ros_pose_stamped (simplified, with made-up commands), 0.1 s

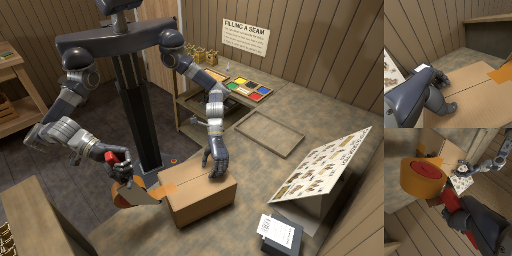R 656 -179 345, 98 7 -20, -14 90 -40, 0, tips 37 71 92, 22 56 125, 6 28 78, -9 27 75, -20 28 72. L 603 115 163, 9 -43 -90, -99 2 -11, 49, tips 14 -14 124, 21 -78 125, 4 -78 125, -13 -80 121, -27 -81 109. Base. Camera 1048 -147 862, -67 31 -67, 44 90 -3
right_pose: {position: {x: 0.6557, y: -0.1793, z: 0.3453}, orientation: {x: -0.188, y: 0.753, z: -0.112, w: 0.621}}
right_gripper: {position: 0.0000}
right_thumb: {thumb_x: 0.0372, thumb_y: 0.0713, thumb_z: 0.0918}
right_index: {index_x: 0.0219, index_y: 0.0561, index_z: 0.1251}
right_middle: {middle_x: 0.0059, middle_y: 0.0280, middle_z: 0.0776}
right_ring: {ring_x: -0.0093, ring_y: 0.0267, ring_z: 0.0747}
right_little: {little_x: -0.0196, little_y: 0.0278, little_z: 0.0724}
left_pose: {position: {x: 0.6028, y: 0.1152, z: 0.1635}, orientation: {x: 0.674, y: -0.703, z: 0.191, w: 0.118}}
left_gripper: {position: 0.0489}
left_thumb: {thumb_x: 0.0145, thumb_y: -0.0142, thumb_z: 0.1244}
left_index: {index_x: 0.0206, index_y: -0.0783, index_z: 0.1252}
left_middle: {middle_x: 0.0041, middle_y: -0.0780, middle_z: 0.1251}
left_ring: {ring_x: -0.0125, ring_y: -0.0796, ring_z: 0.1212}
left_little: {little_x: -0.0273, little_y: -0.0810, little_z: 0.1092}
base: {forward: 0.0000, left: 0.0000, turn_left: 0.000}

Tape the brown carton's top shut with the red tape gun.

right_pose: {position: {x: 0.6536, y: -0.1861, z: 0.3454}, orientation: {x: -0.187, y: 0.757, z: -0.109, w: 0.617}}
right_thumb: {thumb_x: 0.0338, thumb_y: 0.0847, thumb_z: 0.0729}
right_index: {index_x: 0.0221, index_y: 0.0531, index_z: 0.1245}
right_middle: {middle_x: 0.0063, middle_y: 0.0275, middle_z: 0.0736}
right_ring: {ring_x: -0.0094, ring_y: 0.0261, ring_z: 0.0722}
right_little: {little_x: -0.0168, little_y: 0.0276, little_z: 0.0694}
left_pose: {position: {x: 0.6031, y: 0.1076, z: 0.1569}, orientation: {x: 0.672, y: -0.705, z: 0.190, w: 0.123}}
left_gripper: {position: 0.0473}
left_thumb: {thumb_x: 0.0148, thumb_y: -0.0160, thumb_z: 0.1245}
left_index: {index_x: 0.0206, index_y: -0.0781, index_z: 0.1252}
left_middle: {middle_x: 0.0042, middle_y: -0.0780, middle_z: 0.1251}
left_ring: {ring_x: -0.0130, ring_y: -0.0803, ring_z: 0.1226}
left_little: {little_x: -0.0272, little_y: -0.0806, little_z: 0.1088}
base: {forward: 0.0005, left: 0.0016, turn_left: 0.004}
